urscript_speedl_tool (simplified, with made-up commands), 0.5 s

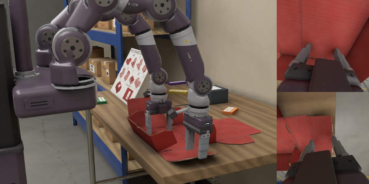R 173 450 1079, -5 100 3, 43 4 -90, 62. L 71 479 1380, 0 100 0, -93 0 -36, 81. Base. Camera 494, -1 23 97, 100 3 0

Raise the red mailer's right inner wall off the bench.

right: speedl(in_tool([-0.001, 0.032, 0.029, 0.00, 0.00, 0.00]), a=5)
right: rq_move(91)
left: speedl(in_tool([-0.002, 0.000, 0.002, 0.00, 0.00, 0.00]), a=5)
left: rq_move(36)
set_base([0.000, 0.000, 0.000])
